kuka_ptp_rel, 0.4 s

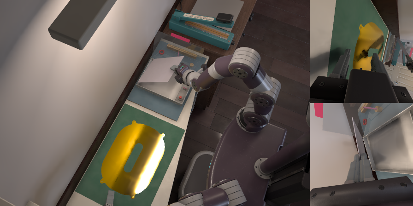R joints 1 9 23 129 41 -38 -116, 479 -283 185, 70 -41 -58, -59 14 -80, 4. L joints 45 70 3 69 -124 -77 113, 499 373 47, 36 -77 -52, 0 -56 83, 50. Torso joints 623. Base. Camera 249 422 1419, 18 -37 -91, -91 -42 0

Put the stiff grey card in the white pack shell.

R: PTP_REL {A1 0.08, A2 0.14, A3 0.05, A4 -0.04, A5 0.12, A6 -0.13, A7 0.03}
R: GRIP(0.0)
L: PTP_REL {A1 -0.22, A2 -0.44, A3 0.22, A4 0.58, A5 0.23, A6 0.32, A7 -0.24}
